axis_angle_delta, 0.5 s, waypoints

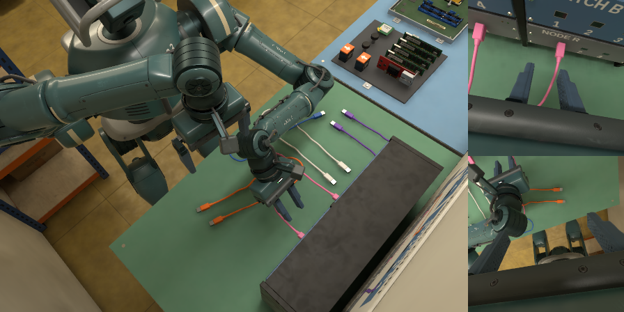R 416 -11 1230, 0 0 -100, 0 -100 0, 110. L 522 93 958, 59 8 -81, 14 -99 1, 34. Base. Camera 737 -155 1807, -43 23 -87, 60 79 -9

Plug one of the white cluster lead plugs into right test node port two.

right position: 0.0 0.0 0.0
left position: -9.6 15.7 -1.2; rotation: -0.05 0.29 -0.95 4.0
base: 0.0 0.0 0.0
